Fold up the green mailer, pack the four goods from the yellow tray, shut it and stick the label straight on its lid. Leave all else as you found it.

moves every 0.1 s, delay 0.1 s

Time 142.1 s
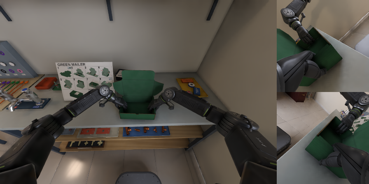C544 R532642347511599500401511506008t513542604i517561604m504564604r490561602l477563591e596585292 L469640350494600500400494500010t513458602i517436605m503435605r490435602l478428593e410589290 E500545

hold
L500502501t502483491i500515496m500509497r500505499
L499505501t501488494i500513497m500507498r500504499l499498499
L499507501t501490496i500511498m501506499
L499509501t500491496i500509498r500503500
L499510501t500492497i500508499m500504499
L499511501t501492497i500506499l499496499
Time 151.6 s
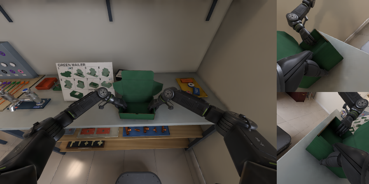C544 R531642348512599500401512506006t512543604i518561604m504563604r490561602l477562591e595586294 L470643351505600503400505500010t512465606i517444604m503441605r490445602l477425592e409592289 E500545

Lr500501500
hold
Ll500501500
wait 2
L494510499498500497500t502476491i500504499m500503499r500502499l501501500
L494504499498500498500t505464482i500511497m500506498r500503499l501502500
L494503500t507456474i500515495m500508498r500504499l501502501
L495504500498500497500t507458473m500506498r500505499l500502500
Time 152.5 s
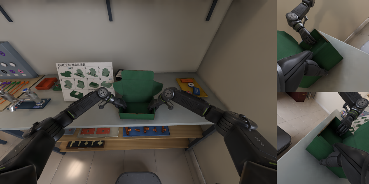C544 R531642348512599500401512506006t513543604i518561604m504562604r490561602l477562591e595585293 L469642351503600502400503500005t512463605i517446604m503445603r490445602l477428592e409591289 E500545

Lt507459474i500515494m500506498
Lr501507498
Ll500501500
Ll500502500
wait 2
L496507499t506463478i499513495m501505498r500506498l500501500
L496509500t505465481i499512496m501504499
L496511500t505467483i500510497r500505498
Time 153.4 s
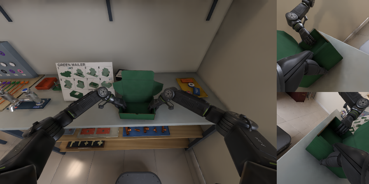C544 R531642347512599500401512506006t513543604i518561604m504562604r490561602l477562591e595585293 L469642351504600501400504501004t512462605i517446604m504445604r490445602l477432592e409591289 E500545

L495513500t505468483i500509497m500503499r500504499l500502500
L495515500t504469484i500508497
L495517499t504470485i500508498m500502499
Li500507498l500502500
Lt504470486
